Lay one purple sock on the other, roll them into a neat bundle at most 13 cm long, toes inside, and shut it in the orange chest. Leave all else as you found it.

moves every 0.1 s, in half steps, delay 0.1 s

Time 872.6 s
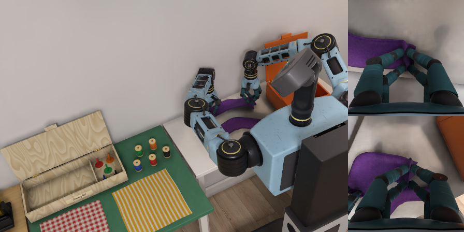C544 R559793577500600499593500463000t519498631i519514631m481511632r481495631e626713549 L510805573500600500416500445001t518507632i519489631m481493632r481511631e496735499

L504502497t500499499i500506499m500507499r500494499
L502494496t500495498i500506498m500506498r500495498
L502484496t500482490i500525486m500525485r500475486
L501470498t500471482i500539472m500538470r500461472
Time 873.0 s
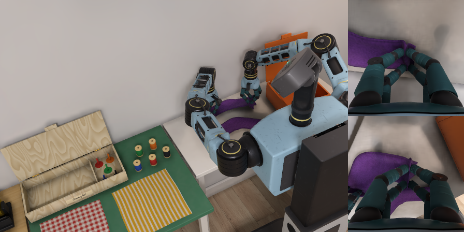C544 R559793577500600499593500463000t519498631i519514631m481511632r481495631e626713549 L511804573500600500416500445000t518506632i519490632m481494633r481511632e496735499

L501458498t500466475i500545461m500544458r500454461
L502452496
L500452496
L500458496
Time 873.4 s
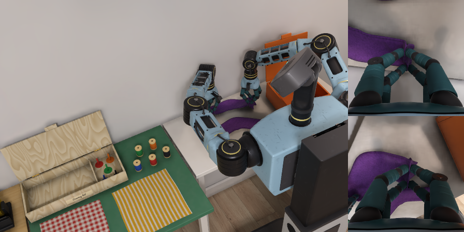C544 R559793577500600499593500463000t519498631i519514631m481511632r481495631e626713549 L511798574500600500417500445000t518505632i519490632m481495632r481510632e495732499

L500468496
hold
hold
L499496497
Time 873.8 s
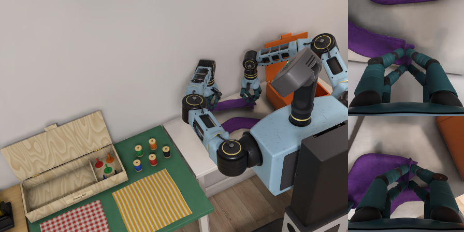C544 R559793577500600499593500463000t519498631i519514631m481511632r481495631e626713549 L511794574500600500416500445000t518505632i519490632m481495632r481510632e494730498

hold
hold
R503492486500498500500 L501494482
R504486472 L502488462500498500500
R507480454500494500500e506492501 L502480437500494500500e437476465
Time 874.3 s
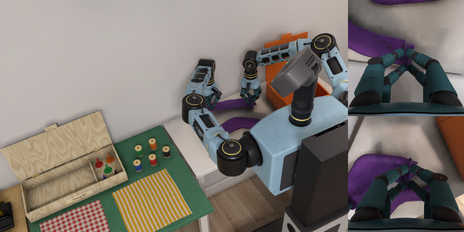C544 R559793577500600499593500464000t519498631i519514631m481511632r481495631e626713549 L511793573500600500416500445000t518505632i519490632m481495632r481510632e494730498

R509478439500492500500e521478495 L503478420500492500500
R512484429500492500500 L503484408500492500500
R516492425500492500500 L502494401498492499500
R519502424500492500500 L503504399498490499500
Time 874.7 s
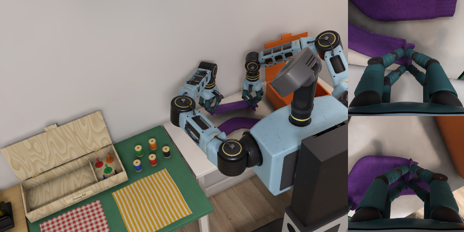C544 R560790569500600500594500467000t519498631i519514631m481511632r481495631e630709548 L511791563500600501418500442000t518505632i519490632m481495632r481510632e482726492

R521510425500490500500 L503512399498490499500
R521514425498490499500 L502516401498490499500
R522518427498490499500 L503518403498492499500
R515522435498492499500 L504524413498492499500
